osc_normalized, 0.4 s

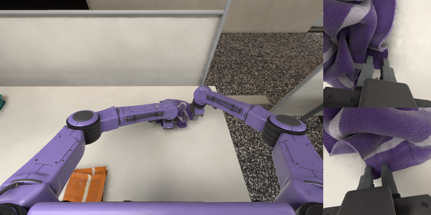R 574 -201 796, 0 0 -100, 100 0 0, 20. L 507 -33 798, 12 0 -99, -99 0 -12, 18. Base. Head 0 54. Camera 121 0 1523, 58 0 -81, 0 -100 0

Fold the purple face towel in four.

[0.018, 0.000, -0.005, 0.001, 0.000, 0.000, 0.70, 0.015, 0.004, 0.000, 0.002, -0.048, -0.001, 0.75, 0.000, 0.000, 0.000, 0.000, 0.000]
